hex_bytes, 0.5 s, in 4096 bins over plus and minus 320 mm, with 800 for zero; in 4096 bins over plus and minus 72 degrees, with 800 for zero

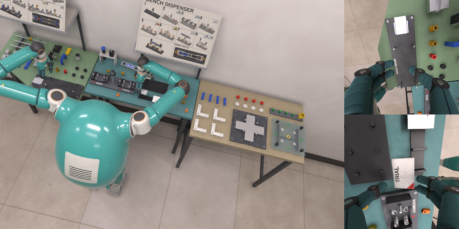R 1 1630 1083, -4 99 -16, -23 -16 -96, 59, tips 0 -39 139, 12 37 140, -12 38 141. L -561 1513 1058, 0 100 1, 39 -1 92, 30, tips 0 24 146, 12 -23 146, -12 -23 146. Base. Camera 2462, 12 87 48, 99 -13 0

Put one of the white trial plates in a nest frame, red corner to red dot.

7C981481B7AC7F97FD93480080F7FF8007E97F48007E77F0800800800800800800C36800800800800800800800800800800800800
